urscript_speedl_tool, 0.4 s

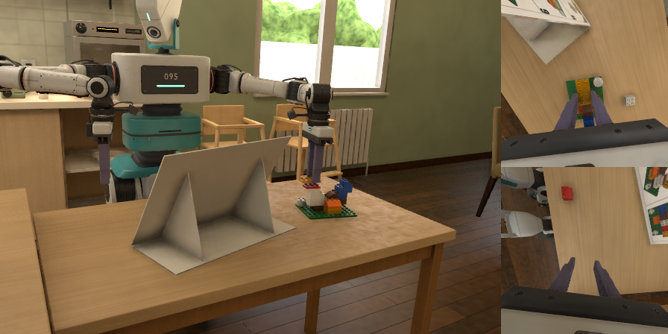R -406 363 1196, 0 100 0, 27 0 -96, 46. L 213 366 1294, 0 100 0, -26 0 96, 31. Base. Camera 482, 1 26 97, 100 -4 0

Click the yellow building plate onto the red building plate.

speedl(in_tool([0.000, 0.000, 0.000, 0.00, 0.00, 0.00]), a=5) # right
rq_move(163) # right
speedl(in_tool([0.004, -0.001, 0.023, 0.00, 0.00, 0.00]), a=5) # left
rq_move(213) # left
set_base([0.000, 0.000, 0.000])
